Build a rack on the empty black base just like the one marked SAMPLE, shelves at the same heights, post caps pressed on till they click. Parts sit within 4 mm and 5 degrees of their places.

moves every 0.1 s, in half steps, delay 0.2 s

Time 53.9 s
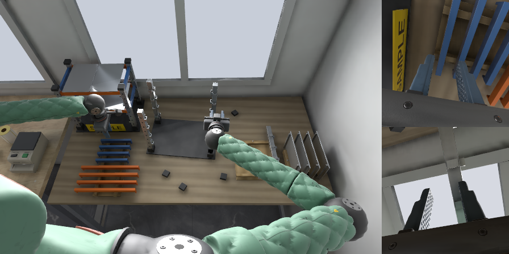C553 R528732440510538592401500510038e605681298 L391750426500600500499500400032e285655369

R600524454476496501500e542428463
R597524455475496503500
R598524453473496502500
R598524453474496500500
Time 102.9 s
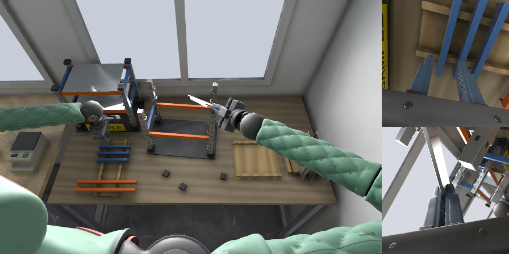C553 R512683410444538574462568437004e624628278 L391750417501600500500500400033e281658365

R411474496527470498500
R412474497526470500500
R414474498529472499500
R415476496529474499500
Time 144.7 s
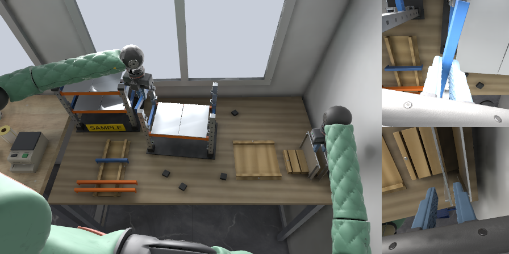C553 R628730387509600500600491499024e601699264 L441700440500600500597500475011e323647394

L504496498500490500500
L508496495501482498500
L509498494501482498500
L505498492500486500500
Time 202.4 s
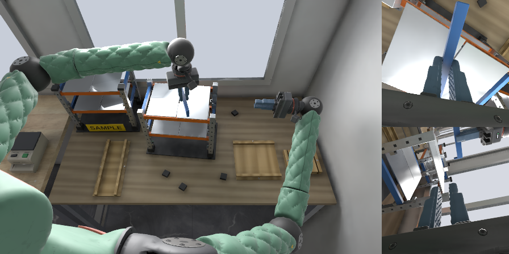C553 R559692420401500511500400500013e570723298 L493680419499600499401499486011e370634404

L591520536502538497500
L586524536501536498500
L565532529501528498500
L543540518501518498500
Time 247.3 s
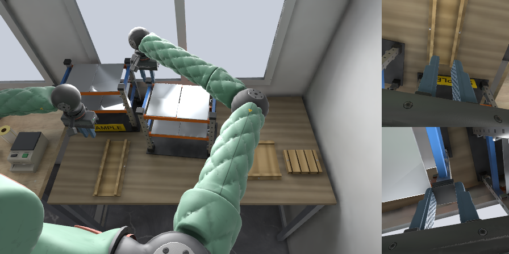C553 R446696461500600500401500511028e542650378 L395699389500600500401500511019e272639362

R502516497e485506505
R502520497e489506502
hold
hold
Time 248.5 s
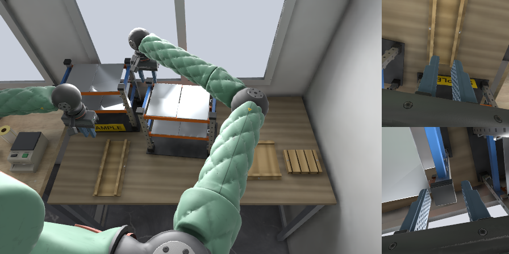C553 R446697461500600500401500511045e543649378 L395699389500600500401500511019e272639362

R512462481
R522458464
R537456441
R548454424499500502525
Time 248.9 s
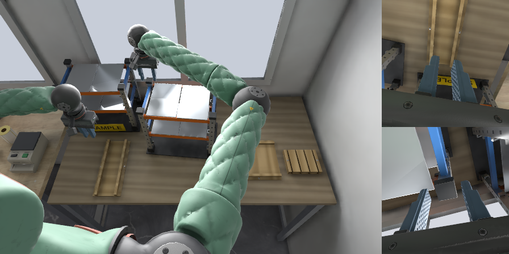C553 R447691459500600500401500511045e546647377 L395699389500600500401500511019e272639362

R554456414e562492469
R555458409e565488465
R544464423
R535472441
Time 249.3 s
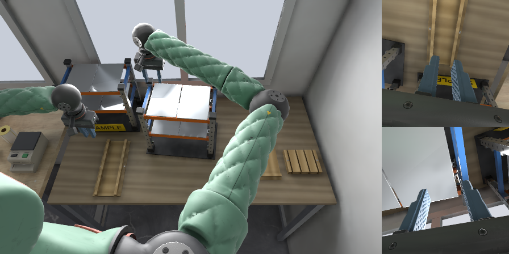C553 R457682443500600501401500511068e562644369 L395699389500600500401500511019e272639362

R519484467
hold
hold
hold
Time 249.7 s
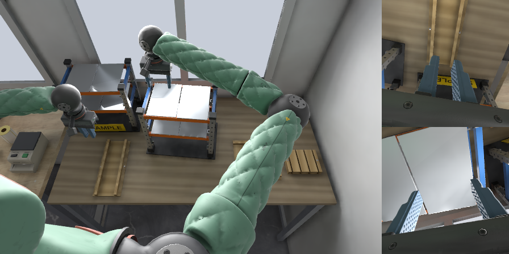C553 R463678433499600500401499511070e568644365 L395699389500600500401500511019e272639362

hold
hold
R504496493
R504496493
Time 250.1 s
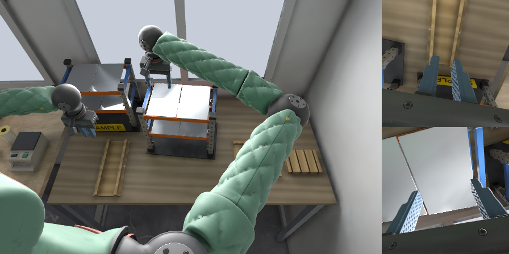C553 R463678433500600500401500511070e568644365 L395699389500600500401500511019e272639362

hold
hold
hold
hold
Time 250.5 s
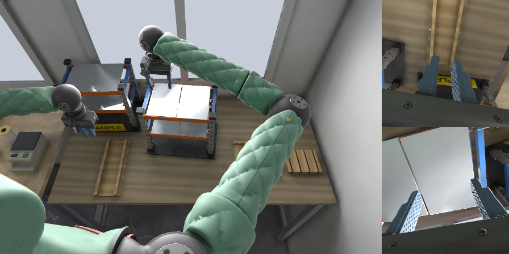C553 R463678433500600500401500511070e568644364 L395699389500600500401500511019e272639362

hold
hold
hold
hold
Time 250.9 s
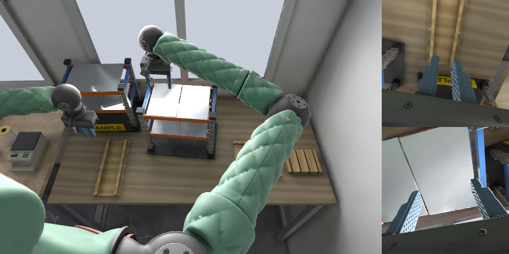C553 R463678433500600500401500511070e568644364 L395699389500600500401500511019e272639362

hold
hold
hold
hold
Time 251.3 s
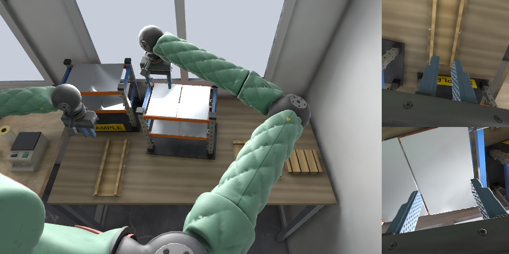C553 R463678433500600500401500511070e568644364 L395699389500600500401500511019e272639362

done
